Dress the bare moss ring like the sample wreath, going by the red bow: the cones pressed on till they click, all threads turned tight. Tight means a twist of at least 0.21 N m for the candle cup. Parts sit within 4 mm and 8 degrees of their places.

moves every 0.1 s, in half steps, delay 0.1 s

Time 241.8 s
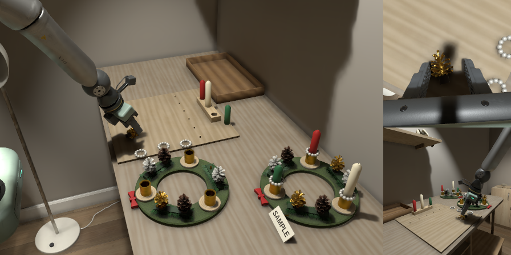C535 R453657478528590533577499436049e396534420

R505486512466496520500
R508496514461494522500
R509498512459494521500
R507500513461494522500
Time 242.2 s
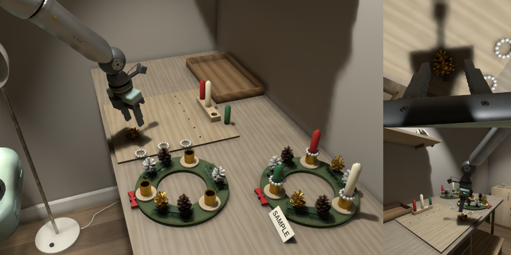C535 R454653480513599509580495441049e392535431

R506500515462494523500
R507500513462494523500
R507500513461494524500
R507502513461494524500
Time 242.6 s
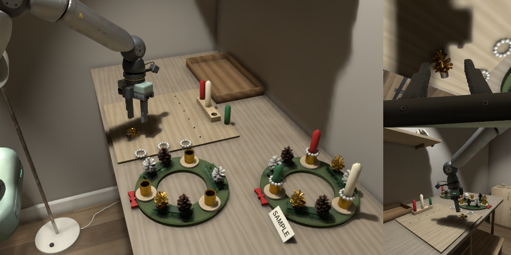C535 R456653483496598480584492446049e400544444

R505502512461496524500
R505500512463496525500
R505500512465494526500
R506502510465494526500
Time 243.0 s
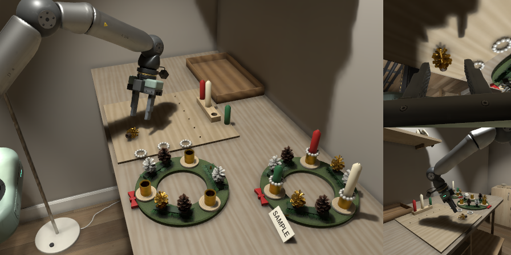C535 R457653486481588456587494451049e409560457

R504504509463496525500
R501508503469498524500
R498510499476498519500
R497506496488498509500
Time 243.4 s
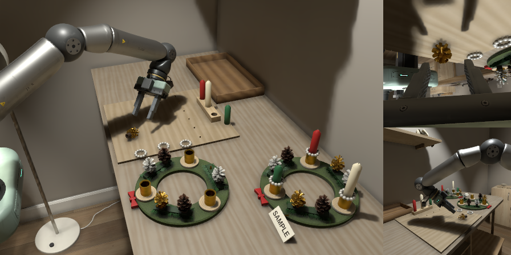C535 R458654488467566433589499455049e417581467

hold
hold
hold
R490506497499508502500
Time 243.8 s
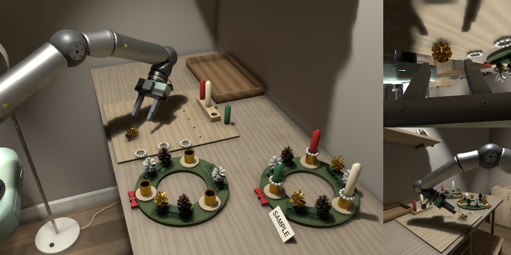C535 R458655487466563431590500456049e418585468

R482512495499514502500
R489510496
R493506496
R490514485
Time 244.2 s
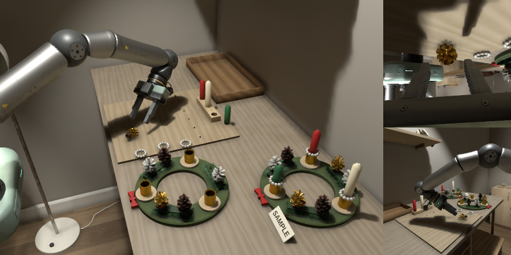C535 R455656486461563433587501450049e418585468

R485524473
R483528470
R483528470
R486526472
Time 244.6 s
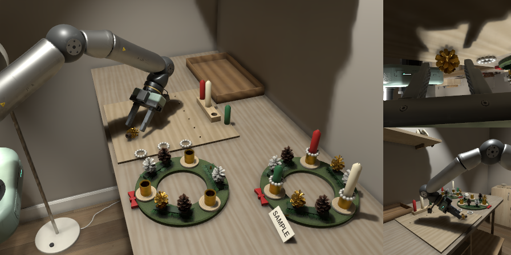C535 R452662481461563433587501450049e418581466

R487522474
R492512486
R497504496
hold
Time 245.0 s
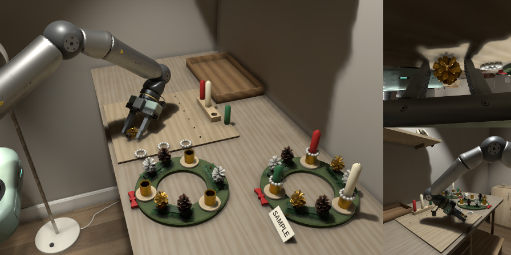C535 R449665477461563433587501450049e417578465

R500500500500500500475
hold
hold
hold
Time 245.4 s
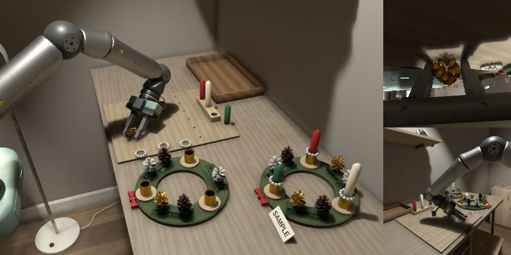C535 R449666477461563433587501450037e417578465

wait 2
R500494500
R503484499499502497500
R510474494499504490500
R521470487496508479500
R540466474491516463500
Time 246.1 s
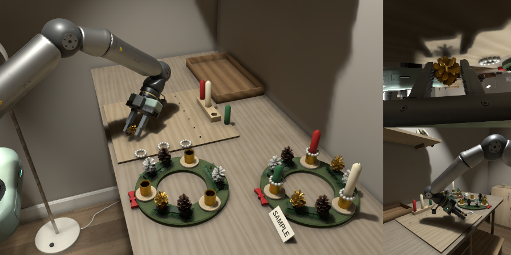C535 R450662476462564433586497449037e416576464

R554466464489524450500
R561468461491526442500
R561474461492528441500
R562478459494528442500
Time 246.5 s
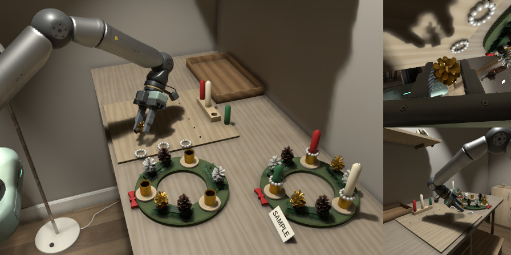C535 R461655469475570433570465437037e412569462

R564480460495528443500
R564482460498530442500
R564482460501530441500
R564484460504530443500
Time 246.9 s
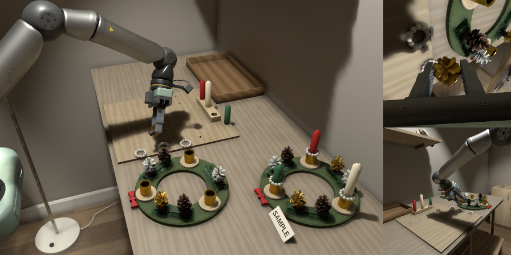C535 R475651460492575434532439427037e409564461

R563486462506530444500
R564488460507532442500
R563490462509532443500
R561492461511530442500
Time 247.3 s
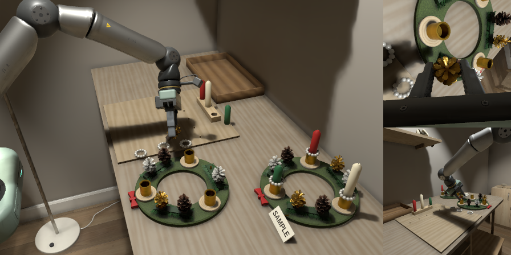C535 R489647450510577436485438423037e407562460

R561494461513530443500
R563498462517530445500
R563502462519530444500
R561510461521528445500
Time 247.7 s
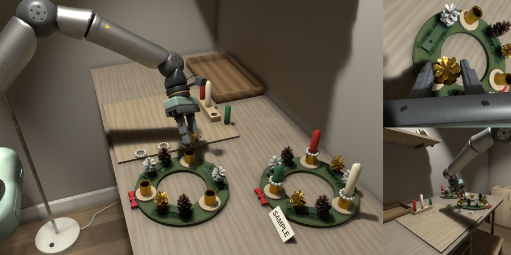C535 R503646442528574439444462427037e407563462

R559518464519526449500
R542528473515520465500
R522534485509510480500
R508530493
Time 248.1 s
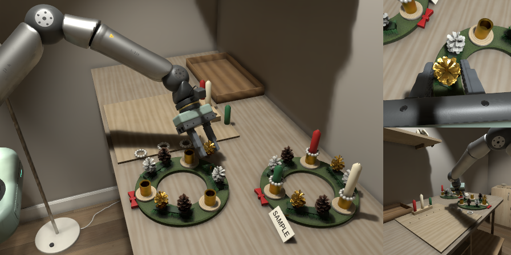C535 R515650434543570442422495437037e409569465

R502520501501500498500
R500510500
hold
R500500500500500500500
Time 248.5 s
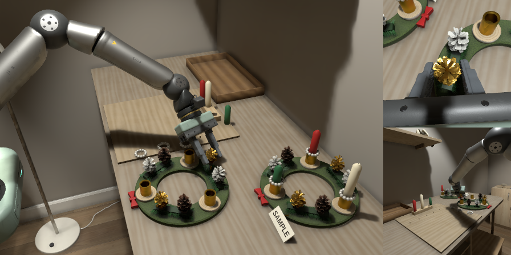C535 R516655433545569443421500438037e410572467

R499500502
hold
R499504497498500499500
R500506496497500498500
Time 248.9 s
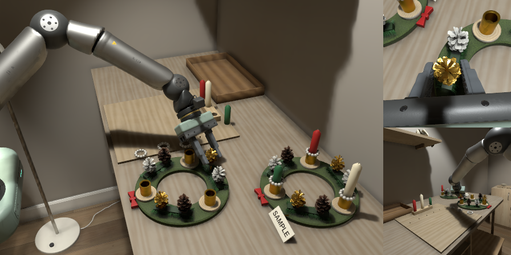C535 R516655433545569443421500438037e410572467

R501510498497500498500
R500514500
R500516500
R500516500
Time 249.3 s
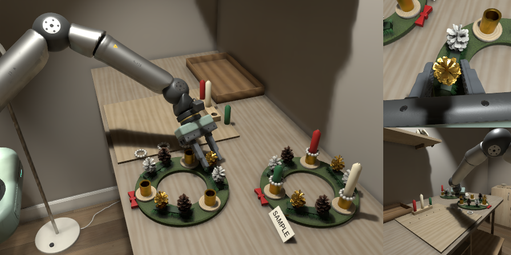C535 R516657433546567442421499438037e410574468

R500516500
R500516500
R500522500
R500528500
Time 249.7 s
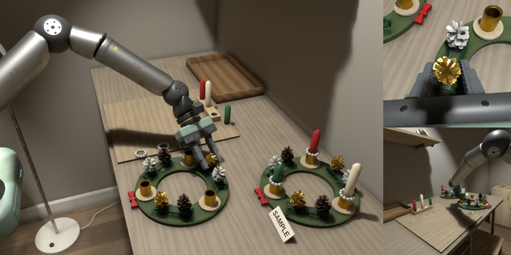C535 R516659433546567441421499438037e410576469

hold
hold
R500516500
R500506500
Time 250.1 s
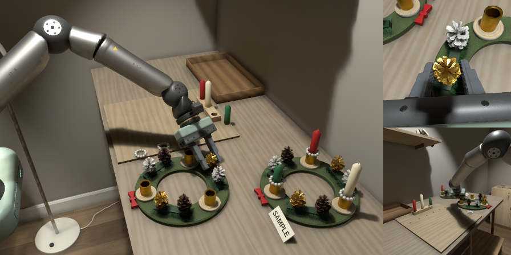C535 R516659433547566441421500438037e410576470

R500498500
R500494500
R500492500
hold
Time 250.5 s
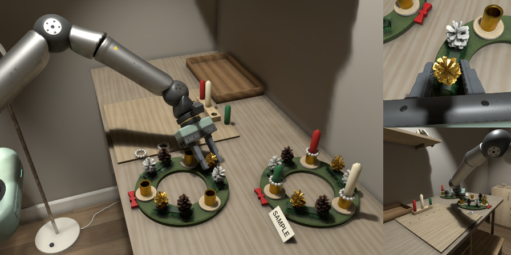C535 R516659433546567442421500438037e410575469

hold
hold
R499498502
R499502502499500502510
hold
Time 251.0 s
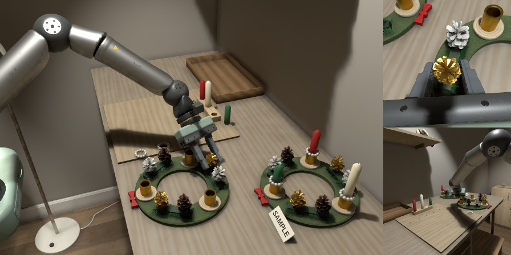C535 R516658432546567442421501438037e410575469

R498500499
hold
hold
hold
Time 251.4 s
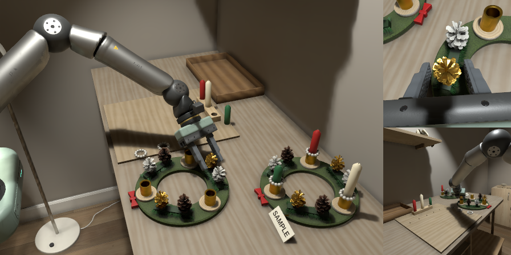C535 R516659433546567442421500438047e410575469

hold
hold
R496476507
R491450511
R487434516
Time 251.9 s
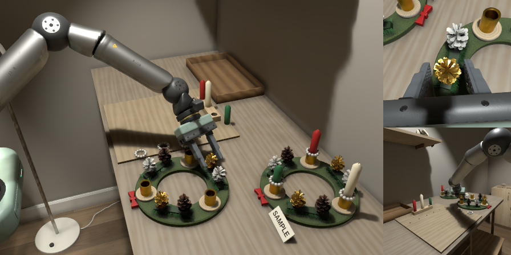C535 R516655433546567442421500438047e410574468

R484436521504500505506
R475458541517500514500
R465482558530500524500
R463502566536500529500
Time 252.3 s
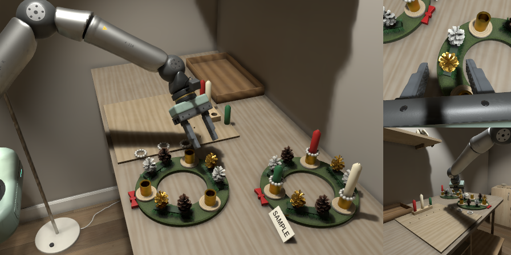C535 R511644441541575448422500438053e405564464

R462514568540500531500
R462524568542502532500
R463532566539502533500
R465540567539500533500
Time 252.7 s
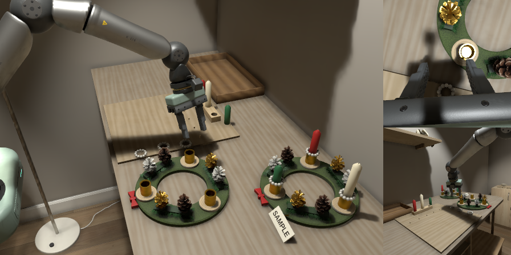C535 R502647456520594474421500439053e409556453

R467546564538500530500
R475548545530500521500
R484544528520500513500
R492528514510500508500
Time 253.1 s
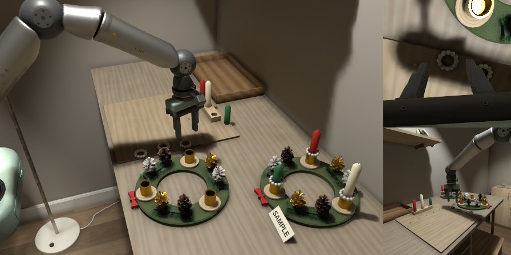C535 R496657468502600497421500438053e416558446

hold
hold
hold
hold
hold
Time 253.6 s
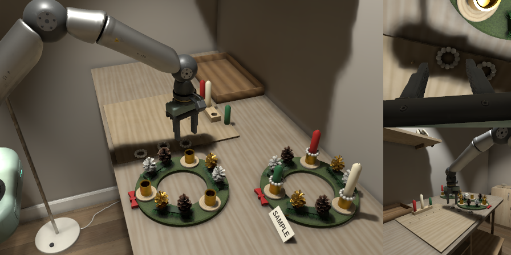C535 R496659469500600500421500438053e418559446

R498522499
R497542498
R498542499
R500528500
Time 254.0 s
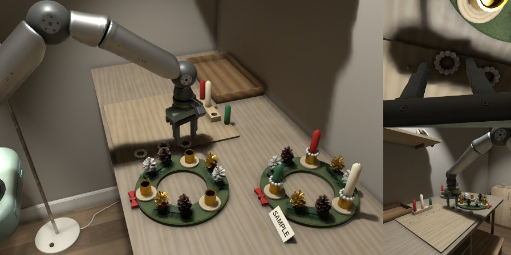C535 R495665468500600500421500438053e419561446

R500514500
hold
hold
R500500500500500500484
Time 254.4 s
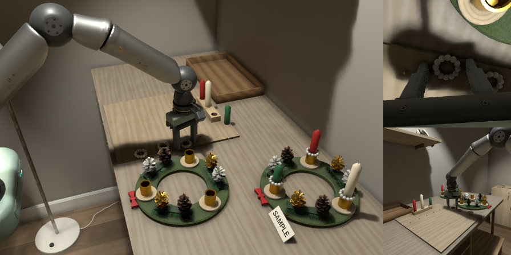C535 R495667468500600500421500438053e421562447

R500500500
hold
R500500500500500500496
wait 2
R500492500
R501482498
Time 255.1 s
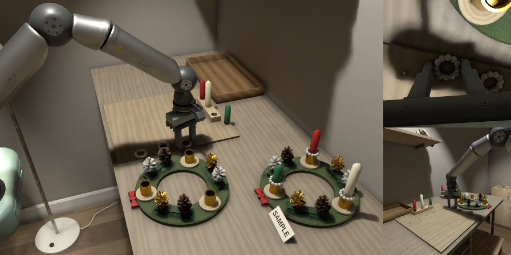C535 R495667468500600500421500438040e421562447

R502470492
R503460481
R507448458
R511442435
